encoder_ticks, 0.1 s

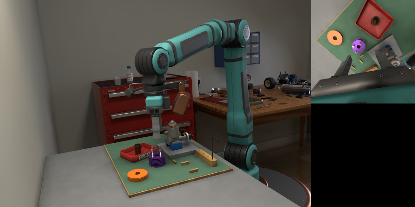R joints -30 0 102 0 78 -127, 574 300 114, 0 0 -100, -38 -92 1, 70. Camera 803 1072 372, -28 -94 -20, -95 30 -8
1703,2050,3212,2047,2932,600,70

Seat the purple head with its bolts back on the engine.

1700,2073,3220,2048,2898,602,70
